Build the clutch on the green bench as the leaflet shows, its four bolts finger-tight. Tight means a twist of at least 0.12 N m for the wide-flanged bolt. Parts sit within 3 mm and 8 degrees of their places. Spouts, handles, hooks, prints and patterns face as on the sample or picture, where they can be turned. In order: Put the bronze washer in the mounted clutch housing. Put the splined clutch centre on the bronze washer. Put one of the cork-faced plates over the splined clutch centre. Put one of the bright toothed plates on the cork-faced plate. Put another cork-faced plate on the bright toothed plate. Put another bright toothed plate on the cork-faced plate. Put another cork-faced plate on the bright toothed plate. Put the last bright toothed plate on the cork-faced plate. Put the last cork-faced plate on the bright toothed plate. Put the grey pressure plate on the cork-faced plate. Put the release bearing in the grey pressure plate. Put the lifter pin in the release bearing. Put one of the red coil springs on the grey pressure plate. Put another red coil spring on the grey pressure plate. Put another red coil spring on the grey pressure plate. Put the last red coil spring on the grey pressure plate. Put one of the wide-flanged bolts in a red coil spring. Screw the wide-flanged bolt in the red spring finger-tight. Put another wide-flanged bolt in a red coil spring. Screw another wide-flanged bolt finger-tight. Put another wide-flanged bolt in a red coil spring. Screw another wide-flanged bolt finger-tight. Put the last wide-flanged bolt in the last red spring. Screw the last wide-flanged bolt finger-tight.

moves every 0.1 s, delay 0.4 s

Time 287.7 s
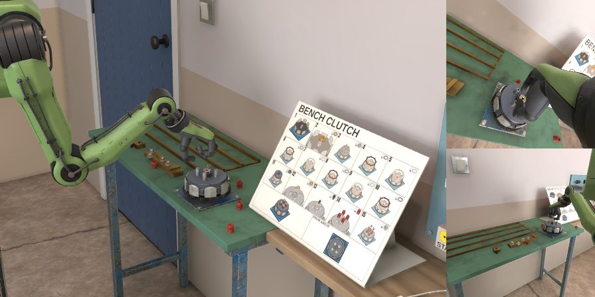C524 R485688661503600502591496542012t517528607i518566608m506543574r490540566e403677629

R500500501 B491499575
B490499578
B490499580
B490499582
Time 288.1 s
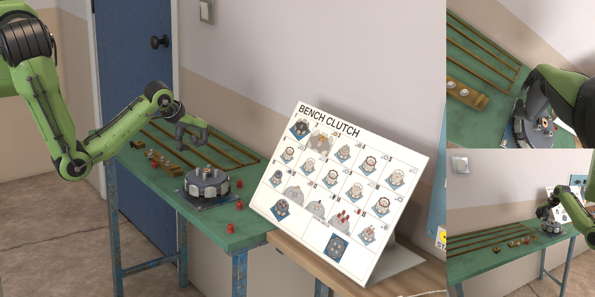C524 R479688682503600502582496557012t517528607i518566608m506543574r490540566e403677636

B491499581
B491499578
B491499573
B492499568
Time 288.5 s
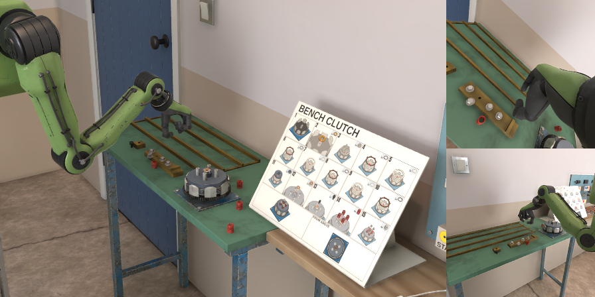C524 R464688709502600503567496574012t517528607i518566608m506543574r490540566e401677646

B493499562
B494499553
B494500544
B496500534
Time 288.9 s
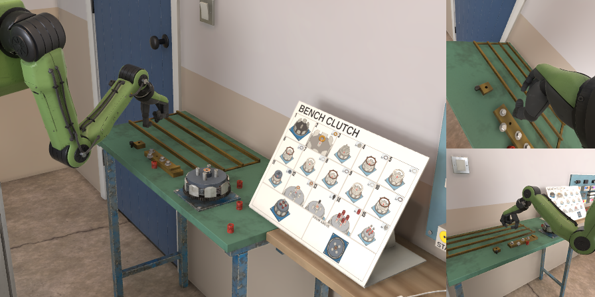C524 R445688731502600503549496587012t517528607i518566608m506543574r490540566e398677655

R500500499 B497500524
B499500513
R501500500
hold
